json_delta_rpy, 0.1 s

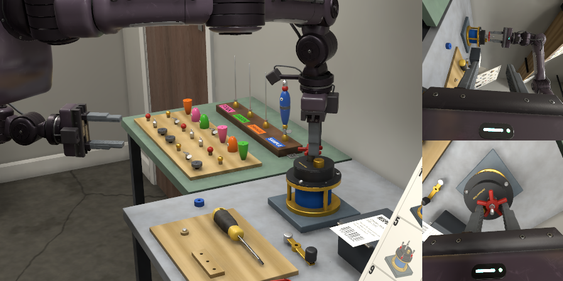R 505 -455 148, -1 0 -100, 88 47 -1, 33. L 297 -79 160, 51 -86 0, 0 0 100, 50. Base. Camera -629 -1207 693, 69 63 -36, 67 -75 -4

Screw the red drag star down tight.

{"right": {"grip": 0.62}}
